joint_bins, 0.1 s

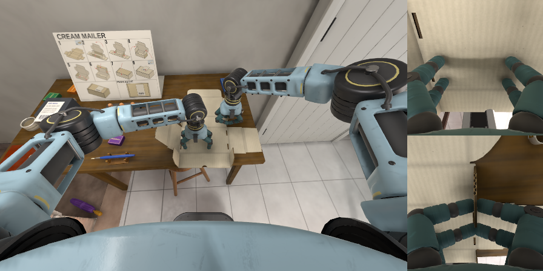R joints 93 19 -120 73 -78 64 -39, 535 -108 33, 0 0 -100, 0 -100 0, 0, tips 19 -6 108, 19 7 108, -19 5 107, -19 -5 107. L joints 67 21 -89 92 -112 83 -18, 435 28 16, 0 0 -100, 0 -100 0, 82, tips 18 49 131, 19 -50 131, -19 -49 131, -19 51 131. Torso joints 676. Base. Head 0 58. Camera 120 0 581, 53 0 -85, 0 -100 0

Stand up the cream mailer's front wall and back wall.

132 131 126 139 123 124 137 0 128 128 128 128 128 128 128 128 128 128 128 128 128 128 128 128 128 128 128 187 128 128 128 128 128 128 128 128 128 128 128 128 128 128 128 128 128 128
